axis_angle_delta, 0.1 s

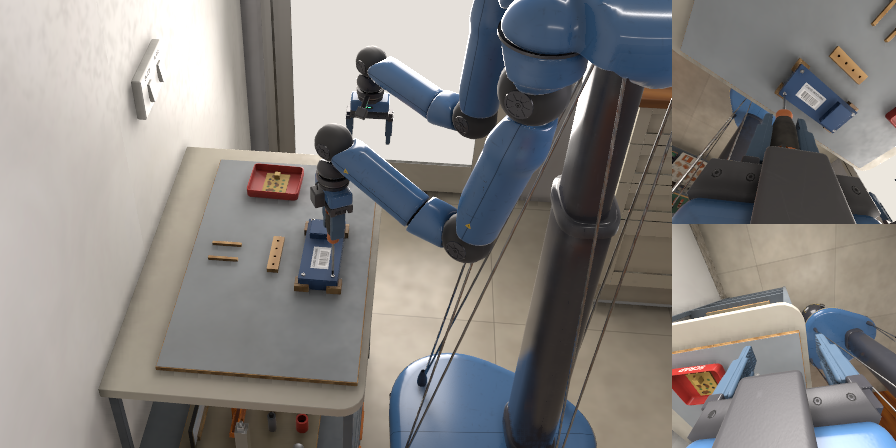R 312 -453 102, 0 0 -100, -100 8 0, 86. L 396 -5 196, 0 0 -100, 37 -93 0, 33. Base. Camera 376 1392 1468, 1 -74 -67, -100 -1 0

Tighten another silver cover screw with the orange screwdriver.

right position: 0.0 0.0 0.0; rotation: 0.89 -0.46 0.06 0.1
left position: 0.0 0.0 0.0; rotation: -0.01 0.00 1.00 28.5; gripper: 0.0
base: 0.0 0.0 0.0
